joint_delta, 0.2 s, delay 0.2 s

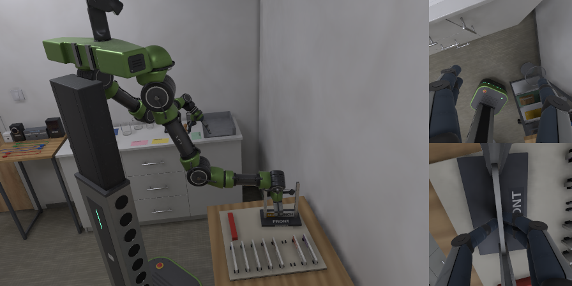R joints 47 12 71 35 -77 87, 442 -541 851, -1 -13 -99, -79 -61 9, 2, tips 0 -10 144, 12 9 146, -12 9 146. L joints 7 36 53 40 -76 100, 714 221 972, 7 -1 -100, 39 -92 3, 126, tips 0 75 145, 12 -74 147, -12 -74 147. Torso joints 774. Base. Camera -591 -1088 1870, 65 59 -47, 64 -76 -6

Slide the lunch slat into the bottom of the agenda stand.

R501500500500500499510t500495500i500505500m500505500 B500500500
